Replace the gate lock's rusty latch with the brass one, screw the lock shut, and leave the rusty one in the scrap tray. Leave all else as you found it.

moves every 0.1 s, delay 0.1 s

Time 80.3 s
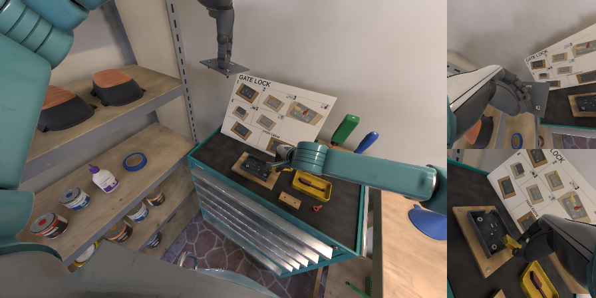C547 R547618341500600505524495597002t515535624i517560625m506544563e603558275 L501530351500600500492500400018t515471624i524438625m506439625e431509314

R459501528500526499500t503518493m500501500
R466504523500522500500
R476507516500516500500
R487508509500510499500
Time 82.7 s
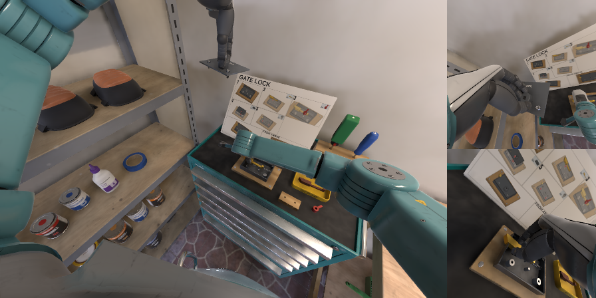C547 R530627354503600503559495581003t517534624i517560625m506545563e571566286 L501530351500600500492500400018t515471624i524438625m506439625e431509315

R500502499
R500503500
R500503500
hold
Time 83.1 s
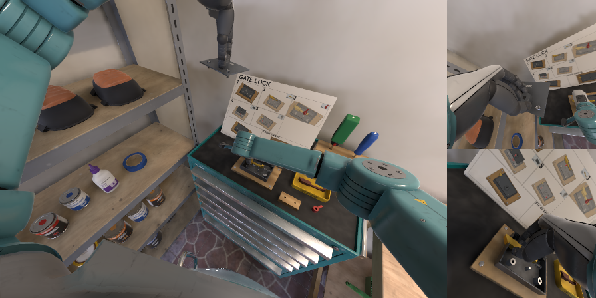C547 R530627354503600504559495581003t517535624i517560625m506545563e570566286 L501530351500600500492500400018t515471624i524438625m506439625e431509315

hold
R501501500t501518494
R501500500
R501500501
hold
R502501502
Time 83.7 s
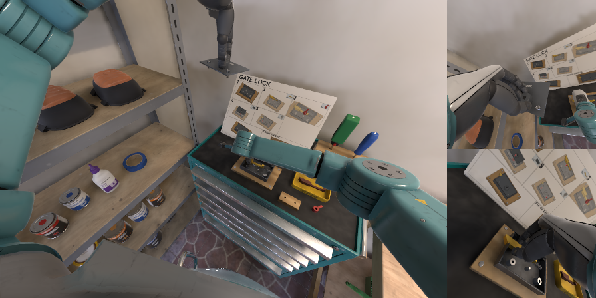C547 R531627354503600503559496581003t516534624i517560625m506545563e570566286 L501530351500600500492500400018t515471624i524438625m506439625e431509315

R501501502
R501501501
hold
R501501500 Li500506498m499509496
R500501500
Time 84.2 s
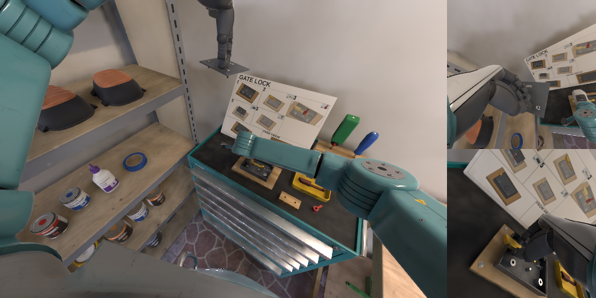C547 R531628354503600503559495581003t516534624i517559625m506545563e570566286 L501530351500600500492500400018t515471624i524438625m506439625e431509315

hold
R500501500
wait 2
Rt502510497i501491497
R500500500t500499500i500499500
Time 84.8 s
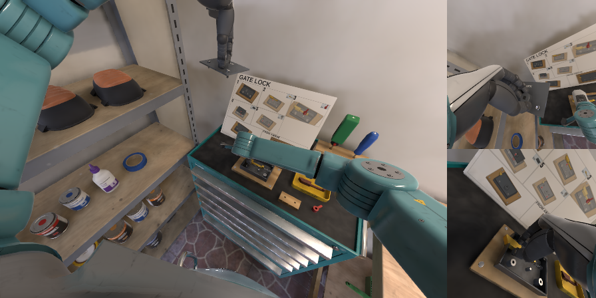C547 R531628354503600504559495581003t516534624i517559625m506545563e570566286 L501530351500600500492500400017t515471624i525439625m506439625e431509315

Ri500501500
Rt500499500i500502500
Rt500499500i500503500
Rt500498500
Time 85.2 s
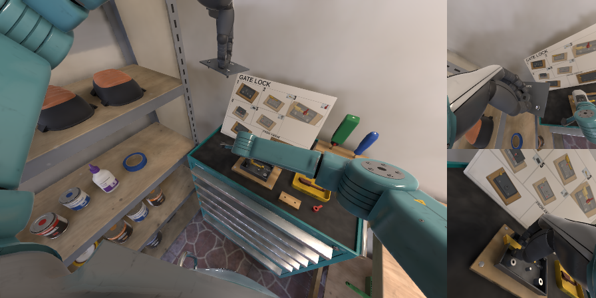C547 R531628354503600503559495581006t516531625i517560625m506545563e570566286 L501530351500600500492500400017t515471624i525439625m506439625e431509315

Ri500504500
R501498501
R501495501i499505501
R501488500i499505501
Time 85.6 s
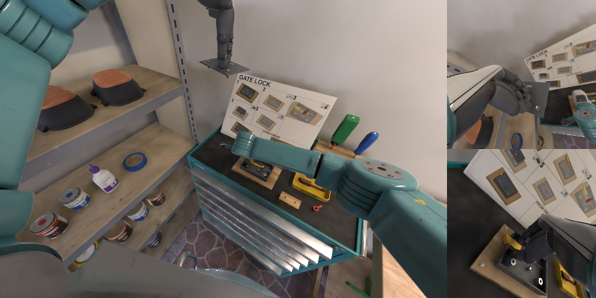C547 R531627354503600503559495581008t516530625i517561624m506545563e571565286 L501530351500600500492500400017t515471624i525439625m506439625e431509315

R502481499i499505501
R507477493500497500500t500496499i499507500m500500502
R514479485500492500500t500496500i500503500m500500506
R525485476499487500500i500501500e548490488
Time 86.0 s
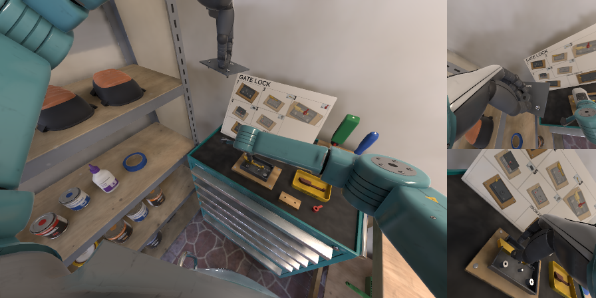C547 R533619352503600504556495583013t516528624i516568625m506545564e579562286 L501530351500600500492500400017t515471624i525439625m506439625e431509314

R534493467498482500500i500499500m500500506e560491479
R540498460498479500500e566492469
R542500457498478501500i499500500e565492461
R542499457498478501500m500500502e562488454
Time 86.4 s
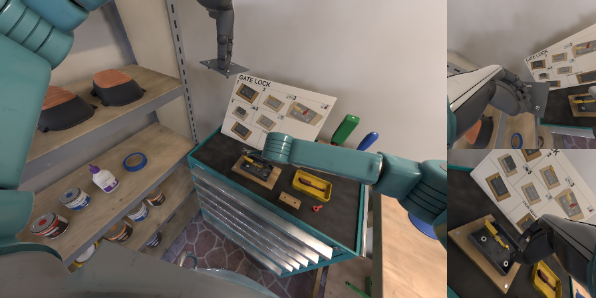C547 R547616338502600504533496594016t515526625i516568625m506545571e604559274 L501531351500600500492500400017t515471624i525439625m506439625e431509315

R542500456498478501500
R542500457498478500500
R543501457498477500500m500499501
R541501459498478501500
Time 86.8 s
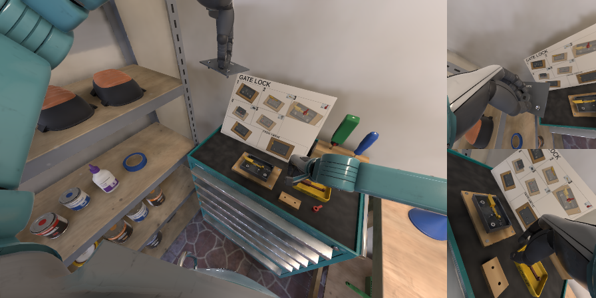C547 R565616320501600502501498600016t515526625i515568625m507545572e626553250 L501530351500600500492500400017t515471624i525439625m506439625e431509315

R538503462498480501500m500499501
R530508470499484500500m500500501
R520514479499489500500m500500501
R511516489
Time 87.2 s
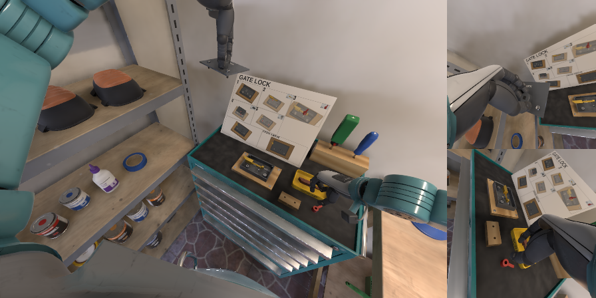C547 R579618306501600501475499597015t515526625i515568625m507544573e633549230 L501530351500600500492500400017t515471624i525439625m506439625e431509315

R505514496499498500500
R501509499
hold
R500501500
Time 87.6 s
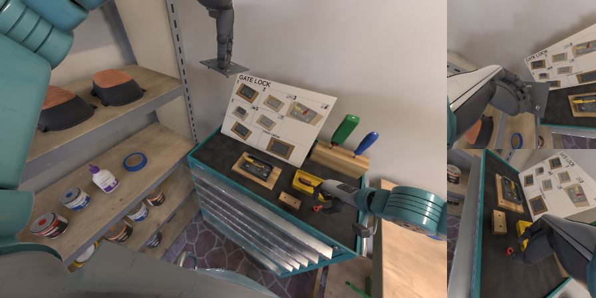C547 R581623304500600500472500596015t515526625i515568625m507544574e634550229 L501530351500600500492500400017t515471624i525439625m506439625e431509315

hold
hold
R500503500
R500506500
R500510500500499501500e499500504
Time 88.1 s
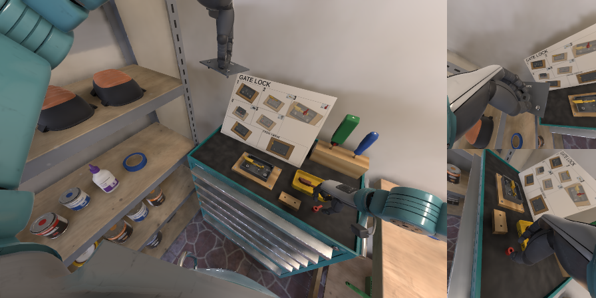C547 R581624304500600500472500596015t515526625i515568625m507544574e633551230 L501530351500600500492500400017t515471624i525439625m506439625e431509315

R500513500
R500514500500499500500
R500514499
R500510500
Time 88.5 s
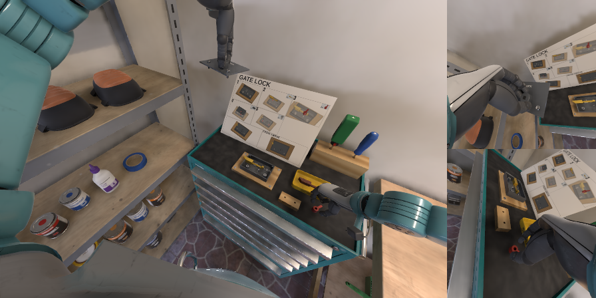C547 R581630304500600500471500596015t515526625i515568625m507544574e633552231 L501530351500600500492500400017t515471624i525439625m506439625e431509315

R500507500 Lt502484495i498506498
hold
R500501500
hold
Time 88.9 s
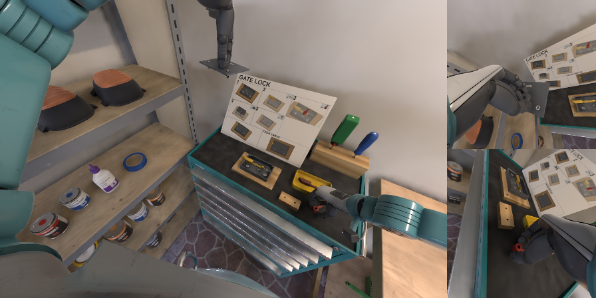C547 R581632304500600500471500596015t515526625i515568625m507544574e633553232 L501530351500600500492500400017t515471624i524438625m506439625e431509315

Rt500506500i500495500
hold
Rt499506500i500494500
Rt500506500i501494500
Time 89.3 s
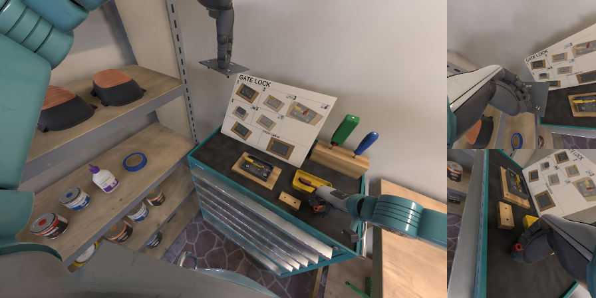C547 R581632304500600500471500596008t515530625i515564626m507544574e633553232 L501530351500600500492500400017t515471624i524438625m506439625e431509315

Rt500505500i501494500
Rt500503499i500497499
Rt501507497i501493497m500500499 Lt500485496
Rt501511496i502489496m500500497
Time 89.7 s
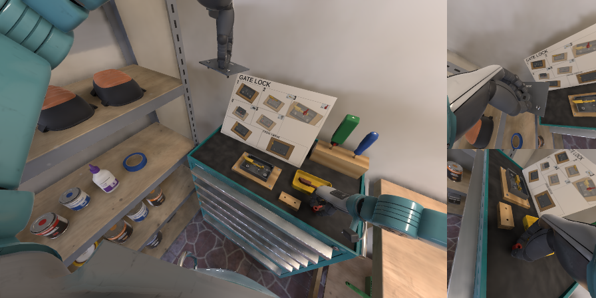C547 R581632304500600500471500596005t515532625i515561626m507544574e633553232 L501530351500600500492500400017t515471624i524438625m506439625e431509315

Rt501512496i502488496
Rm500500497
Rm500500497
Rt501510497i501491497m500500497
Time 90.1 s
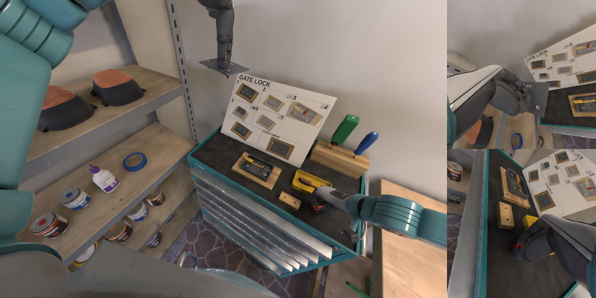C547 R581632304500600500471500596004t515533624i516560625m507544570e633553232 L501530351500600500492500400017t515471624i524438625m506439625e431509315

Rt501506498i501494498m500500497
R500499500t500505499i500495499m500500497
R500495500m500500497
R500488500i501495499
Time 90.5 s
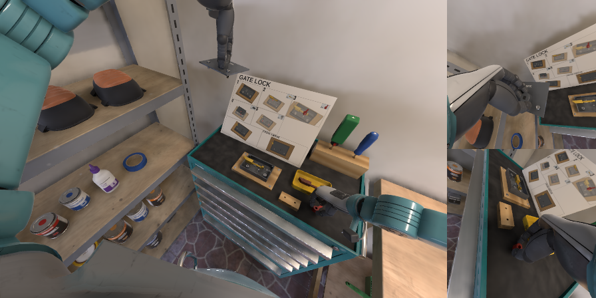C547 R581632304500600500471500596005t515533624i515561625m507544567e633553231 L501530351500600500492500400017t515471624i524438625m506439625e431509315

R499479501
R497474503500499500500
R489476510500495500500
R479481518500491500500
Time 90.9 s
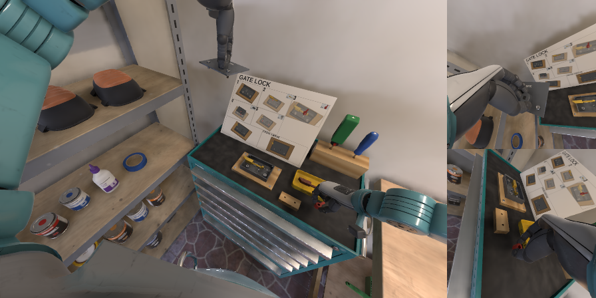C547 R580623305500600500470500595005t515533624i516561626m507544565e633550232 L501530351500600500492500400017t515471624i524438625m506439625e431509315

R468489528500487500500
R461495534500485500500e483497549
R458498537500483500500
R458498537500482500500t501506498i500493498
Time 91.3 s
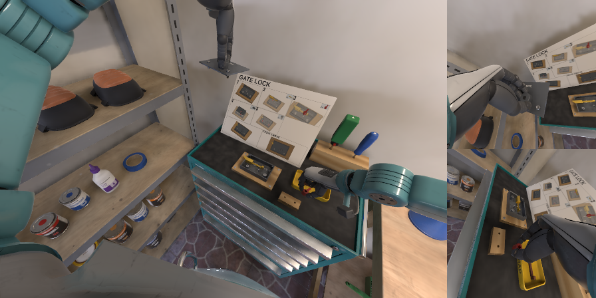C547 R566619317500600500452500588005t515533624i516561626m507544565e626548251 L501530351500600500492500400017t515471624i524438625m506439625e431509315

R457499537500483500500t501508498i501492498
R457499538501483500500t501509497i501491497m500500499
R459500536501483501500t501510497i501490497m500501498
R462501533500485501500t502511497i502489496
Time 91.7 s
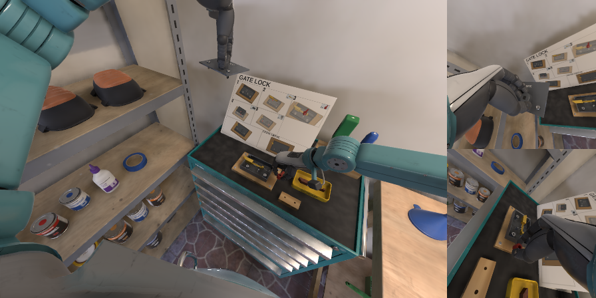C547 R548619333500600500431500572004t515533624i515561625m507544565e612549270 L501530351500600500492500400017t515471624i524438625m506439625e431509315

R470505525500488500500i502489496
R480508517501492500500
R491509508501496500500t501512497
R498507503m500500499
